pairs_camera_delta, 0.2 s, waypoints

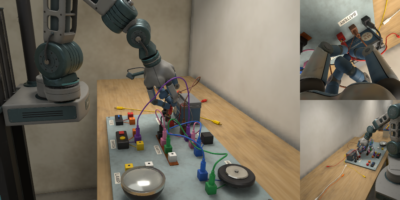R 73 4 900, 40 76 51, 79 -57 23, 0, tips 0 -20 157, 10 0 157, 0 -23 109, -10 0 157. Base. Camera 1247, 1 -95 -32

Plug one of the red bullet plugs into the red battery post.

position x=+0 y=+2 z=+0 rotation rx=+1.5 ry=+1.0 rz=-2.8 grip=+1 thumb thumb_x=+0 thumb_y=+1 thumb_z=+0 index index_x=-3 index_y=+0 index_z=-1 middle middle_x=+0 middle_y=+0 middle_z=+0 ring ring_x=+2 ring_y=+0 ring_z=-1 | base forward=+0 left=+0 turn_left=+0.0
